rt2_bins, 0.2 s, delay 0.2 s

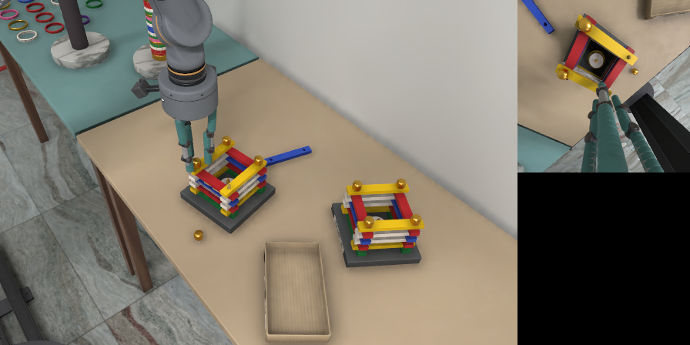R 575 -35 123, 1 0 -100, -8 -100 0, 33. Camera 256 -592 760, 45 51 -73, 78 -63 4

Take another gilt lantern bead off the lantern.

0 128 128 128 128 128 128 190
